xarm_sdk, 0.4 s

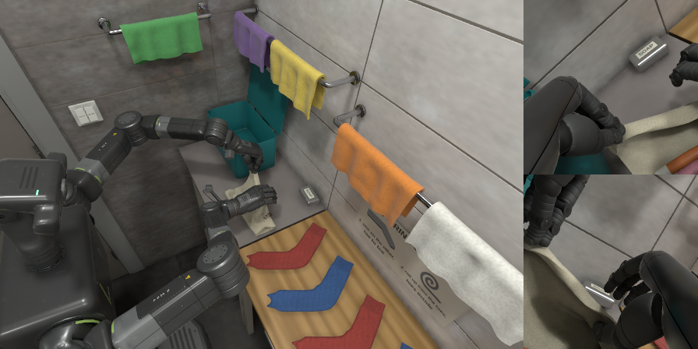R 623 128 909, 69 13 -71, 72 -7 69, 37, tips 15 22 125, 21 74 125, 4 73 125, -13 71 122, -28 73 110. L 630 237 951, 6 -8 -99, -98 17 -7, 0, tips 15 -43 125, 23 -48 125, 5 -52 127, -13 -47 122, -27 -49 109. Base. Camera 310 -476 1755, 30 61 -73, 90 -44 0
right.set_servo_cartesian([622.8, 127.8, 909.1, 136.0, -8.3, 92.4])
right.set_gripper_position(324)
right.move_thumb(15.4, 22.2, 124.5)
right.move_index(21.0, 74.1, 125.0)
right.move_middle(4.1, 73.5, 125.2)
right.move_ring(-12.8, 71.3, 121.6)
right.move_little(-27.9, 73.3, 109.6)
left.set_servo_cartesian([630.5, 237.4, 950.6, -176.0, -4.1, -99.9])
left.set_gripper_position(0)
left.move_thumb(14.7, -43.2, 125.3)
left.move_index(22.6, -47.7, 124.9)
left.move_middle(4.9, -51.6, 127.2)
left.move_ring(-12.9, -47.1, 121.8)
left.move_little(-27.3, -48.6, 109.2)
base.move(0.0, 0.0, 0.0)

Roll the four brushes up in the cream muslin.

right.set_servo_cartesian([620.2, 124.4, 905.8, 136.0, -7.9, 92.1])
right.set_gripper_position(216)
right.move_thumb(14.5, 28.7, 123.9)
right.move_index(21.0, 66.7, 125.0)
right.move_middle(4.1, 66.1, 125.3)
right.move_ring(-12.8, 65.3, 121.6)
right.move_little(-27.9, 66.7, 109.6)
left.set_servo_cartesian([630.5, 237.5, 950.7, -175.9, -4.1, -99.9])
left.move_thumb(17.5, -66.8, 115.8)
left.move_index(19.6, -36.1, 119.9)
left.move_middle(4.8, -41.5, 122.2)
left.move_ring(-12.9, -47.3, 121.7)
left.move_little(-27.1, -49.4, 109.2)
